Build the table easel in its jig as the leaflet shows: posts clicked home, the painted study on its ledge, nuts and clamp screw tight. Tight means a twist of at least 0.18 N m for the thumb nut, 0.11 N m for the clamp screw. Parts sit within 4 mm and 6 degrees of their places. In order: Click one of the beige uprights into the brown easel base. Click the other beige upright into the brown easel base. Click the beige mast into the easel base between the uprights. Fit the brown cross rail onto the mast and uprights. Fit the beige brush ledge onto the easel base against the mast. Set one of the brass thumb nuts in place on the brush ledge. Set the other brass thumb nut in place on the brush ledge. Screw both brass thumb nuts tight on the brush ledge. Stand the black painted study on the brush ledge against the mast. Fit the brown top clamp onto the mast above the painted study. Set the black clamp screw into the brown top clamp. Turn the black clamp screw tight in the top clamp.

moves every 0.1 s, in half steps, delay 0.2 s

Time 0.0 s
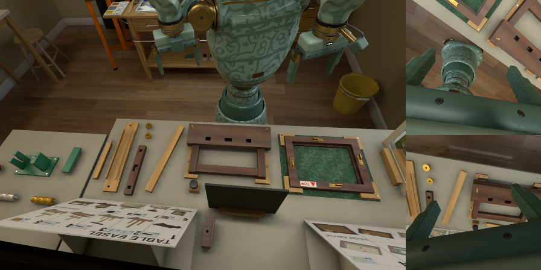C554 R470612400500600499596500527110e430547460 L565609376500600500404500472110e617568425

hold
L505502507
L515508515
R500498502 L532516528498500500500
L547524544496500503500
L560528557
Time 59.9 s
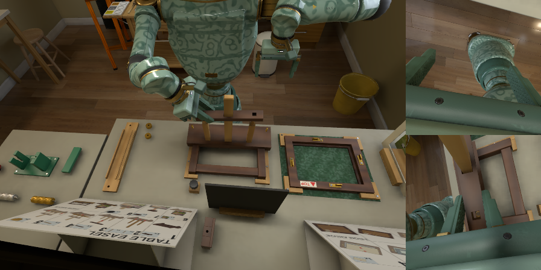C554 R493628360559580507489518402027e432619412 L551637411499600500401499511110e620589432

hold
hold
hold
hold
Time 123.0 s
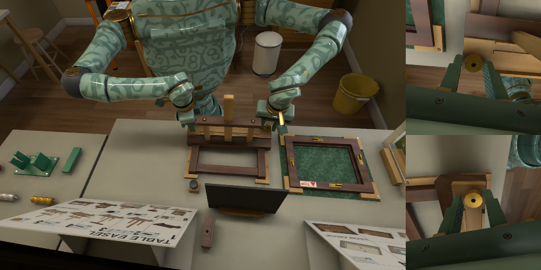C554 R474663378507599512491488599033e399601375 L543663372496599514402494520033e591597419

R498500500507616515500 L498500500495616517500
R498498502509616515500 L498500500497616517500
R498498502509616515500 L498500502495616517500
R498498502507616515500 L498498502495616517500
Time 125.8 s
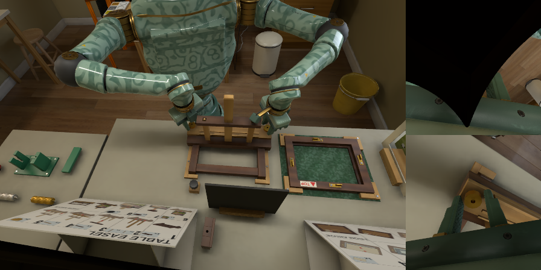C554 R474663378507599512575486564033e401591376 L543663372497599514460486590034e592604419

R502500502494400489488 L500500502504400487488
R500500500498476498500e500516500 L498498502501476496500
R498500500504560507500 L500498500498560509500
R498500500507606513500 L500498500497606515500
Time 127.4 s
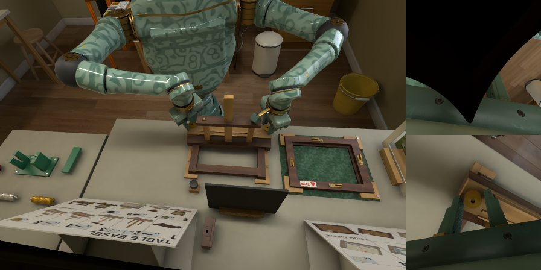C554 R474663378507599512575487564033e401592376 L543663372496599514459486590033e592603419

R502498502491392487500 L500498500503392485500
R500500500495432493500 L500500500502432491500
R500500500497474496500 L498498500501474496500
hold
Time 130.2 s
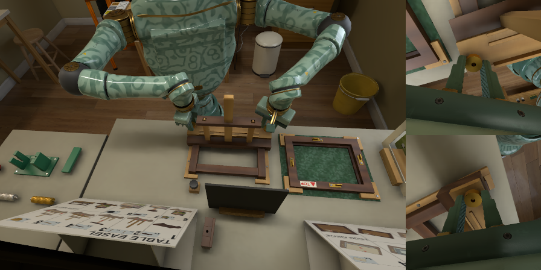C554 R474663378507599512542486590024e400596375 L544663372496599514426488566024e592601419

R498500502509616513500 L498498502495616517500
R498498502506602511510 L496498503495602515509
R498498502500524502509 L496498503499524504500
R500498502496438493500 L498500502502438491500
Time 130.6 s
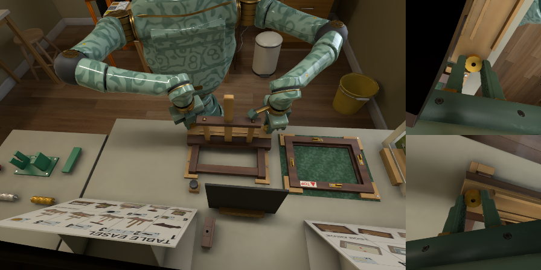C554 R474663378507599512595490528024e402587376 L544663371496599514500486599024e592607419

R500500500493392487500 L500500500503394485500
R500500500493384485500 L500500500503384483500
R500498502493384485500 L500498502505384483500
R500498502491386485500 L500498502505384485500
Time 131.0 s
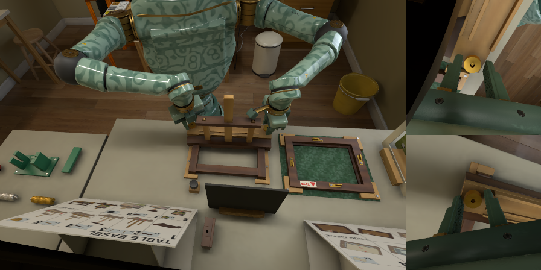C554 R474663378507599512582487557033e401592375 L543663372496599514469486594033e592604419

R500498500491386485500 L500498500505386485500
R500498500493400487488 L500500500503400485488
R500500500498476498500 L500498502501476496500
R500500502504560507500 L500498502498560509500
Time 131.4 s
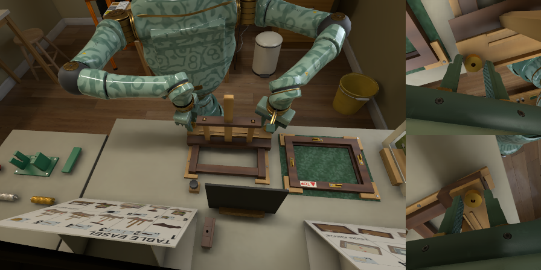C554 R474663378507599512522487597033e399598375 L543663372496599514413489549033e592599419

R500500500507606513500 L500498502497608517500
R498500500507616515500 L498498502495616517500
R498500502507616515500 L498498502495616517500
R498500502509616515500 L498498502495616517500
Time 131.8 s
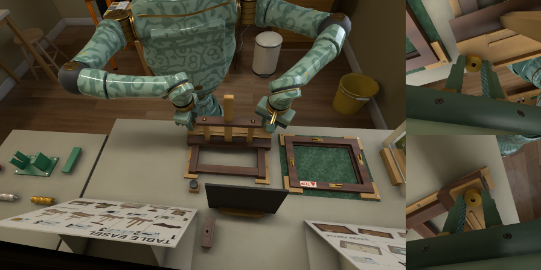C554 R474663378508599512542486590024e399596375 L543663371496599514426488566025e592601419

R498500502509616513500 L498498502495616515500
R498500502507602513510 L498498502495600513510
R500498502501524504509 L498498502499524504508
R500498502496438493500 L498500502502440491500
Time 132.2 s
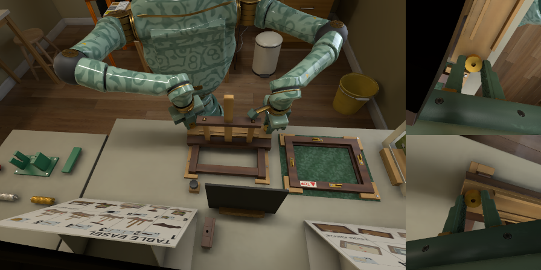C554 R474663378507599512595490528024e402587376 L544663371496599514500486599024e592607419

R500498500493394485500 L500500500505394485500
R500500500493386485500 L498500500505384483500
R500498500491384485500 L500498502505384483500
R500498500491384485500 L500498502503384483500
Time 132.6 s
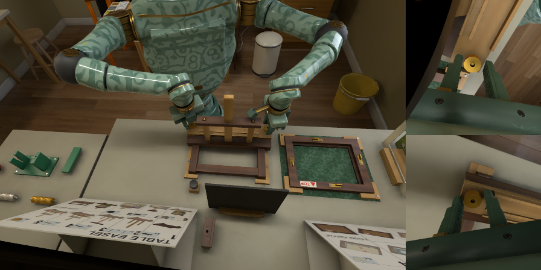C554 R474663378507599512582487556033e401591376 L543663372496599514469485594032e592604419

R500500502493384485500 L500498500503384485500
R500500502493392487500e496546499 L500498500503392485500
R500500500495430493500 L500500502504432491500
L500500502501474496500
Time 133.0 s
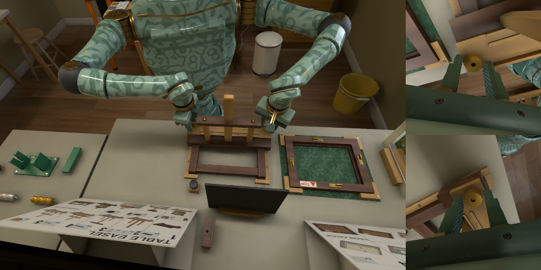C554 R474663378507599513512487598033e399600375 L543663372496599514409491540032e591598419

L500498502500496500500
R500498502 L500498500
R500498502500508500488 L498498500500508502488
R500498502503546505500 L498500500497546507500
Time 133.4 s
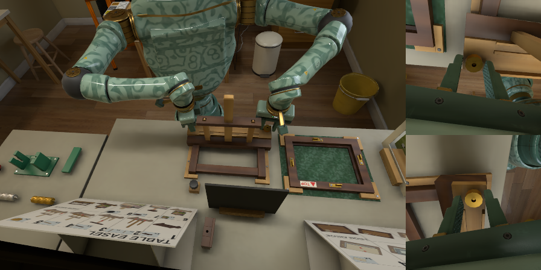C554 R474663378507599512491488599033e399602375 L543663372496599514402494520032e591597419

R498500500506588511500 L500498500496588513500
R500500500507610513500 L500498500495612515500
R498500500507616513500 L498498500495616515500
R498500502507616513500 L498498500495616517500
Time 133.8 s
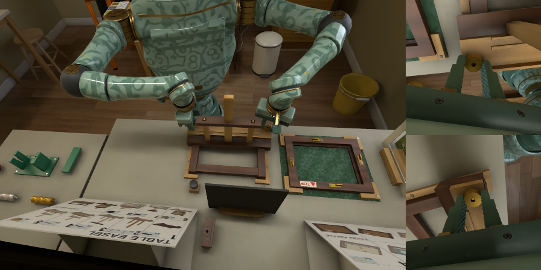C554 R474663378507599512523486596024e400598375 L543663372496599514413489549025e592599419

R498500502509610513500 L498500502495610517500
R498498502506584511500 L498500502496584513500
R498498502504558507500 L498498502497556507500
R498498502503542505500 L498498502497542507500
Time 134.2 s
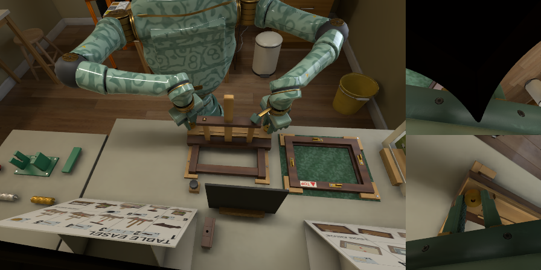C554 R474663378507599512587488549024e401590376 L544663371496599514478485596025e592605419

R498498502503538504500 L498498502497538507500
R498498502503538504500 L498498502499538506500
R498498502503532504509 L498498502499534504510
R498498502500508500500 L498498502500508500508
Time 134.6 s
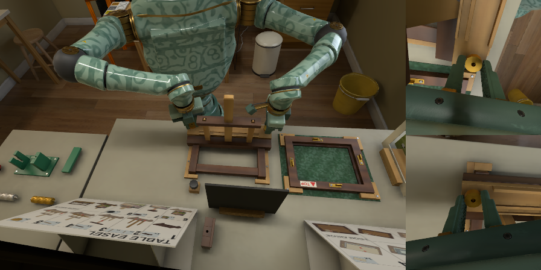C554 R474663378507599512599492511024e402585376 L544663371496599514517487598025e592608419

R500498502499480496500 L498500502499480496500
R500500502499464494500 L498500502501464496500
R500500500497460496500 L500500502501460496500
R500498502497460496500 L500498500501460496500
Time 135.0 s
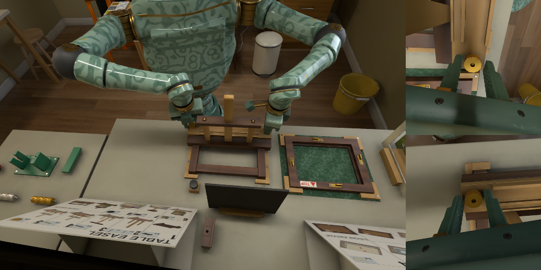C554 R474663378507599512599492507033e402585376 L543663372497599514521487597033e592608419

R502498502497456495500 L500498500501456494500
R500500500494432491500 L500498502504432489500
R500500500493404487500 L500498502505404487500
R500498500493388487500 L500500500505388485500
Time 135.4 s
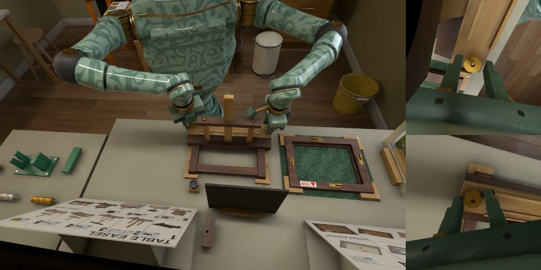C554 R474663378507599512592489536033e402588376 L543663372496599514491486599033e592606419

R500498502491384485500 L500500500503384483500
R500498502491386485500 L500498502505386483500
R500498500493400487488 L498498502503400485488
R500500500498476498500 L498498500502476498500
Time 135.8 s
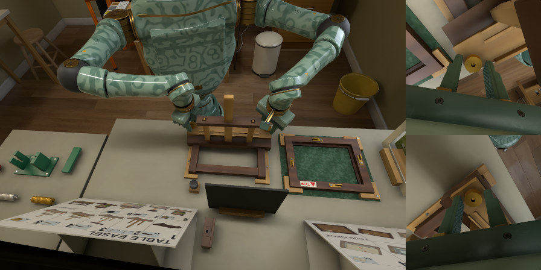C554 R474663378507599512542486590033e400596375 L543663371496599514426488566033e592601419

R500500500504560507500 L500500500498560509500
R500500500507606513500 L500500500495606515500
R498500500507616515500 L498500500495618517495
R498500502507616515500 L498500500495618517500
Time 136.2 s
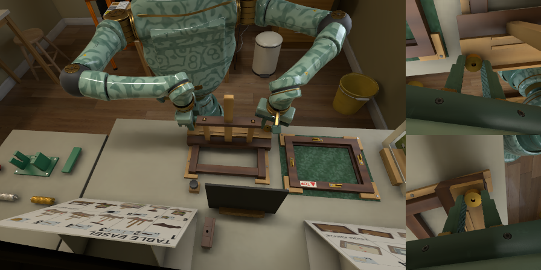C554 R474663378507599512522487597024e399598375 L543663372496599514413490549025e591599419

R498500502509616515500 L498498502495616517500
R498500502509616513500e507466505 L498498502495614517500
R498500502507606513510 L498498502495606515510
R498498502503554505509 L498498502498556509508
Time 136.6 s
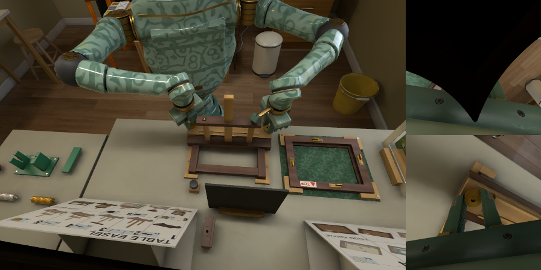C554 R474663378507599512587488547024e401589376 L544663371496599514479485597025e592605419

R500498502500498498500 L498500502500500500500
R500498500499468494500 L500500500501468496500
R500500500497460496500 L500500500501460494500
R500500502497460496500 L500498502501460494500
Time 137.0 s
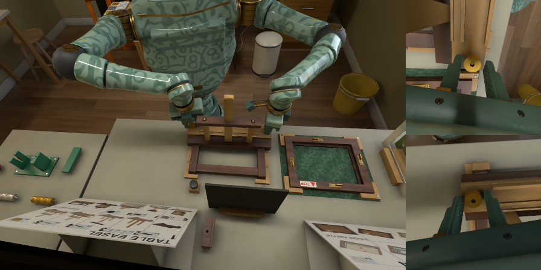C554 R474663378507599512599492507033e402586376 L543663372496599514521487597033e592608419

R500498502497456495500 L500498502501456494500
R500498500496432491500 L500498500502432489500
R500500500493404487500 L498498500504404487500
R500500500491388485500 L498500500505388485500
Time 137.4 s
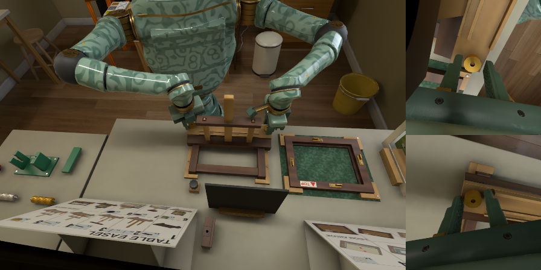C554 R474663378507599512593489536033e401589376 L543663372496599514492486599033e592606419

R500498502491384485500 L500500502505384485500
R500498502491384487500 L500498502505384483500
R500498502494400489488 L500498502503400485488
R500500500497478496500 L500498500502478498500
